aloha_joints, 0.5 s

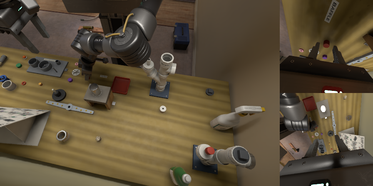R joints 135 22 -108 120 -68 35 109, 420 -141 402, 0 0 -100, 98 -18 0, 55. L joints 78 -14 -116 104 -51 -26 115, 296 -139 38, 2 -34 -94, 100 6 0, 44. Torso joints 753. Base. Camera 746 179 723, -45 -2 -89, -4 100 -1
[1.359, -0.251, -2.033, 1.813, -0.890, -0.461, 1.999, 0.40, 2.356, 0.375, -1.889, 2.100, -1.181, 0.618, 1.906, 0.50, 0.753, 0.000, 0.000, 0.000]

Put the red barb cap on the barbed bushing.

[1.280, -0.245, -2.015, 1.745, -0.905, -0.485, 1.914, 0.40, 2.357, 0.375, -1.889, 2.099, -1.181, 0.620, 1.905, 0.50, 0.753, 0.000, 0.000, 0.000]
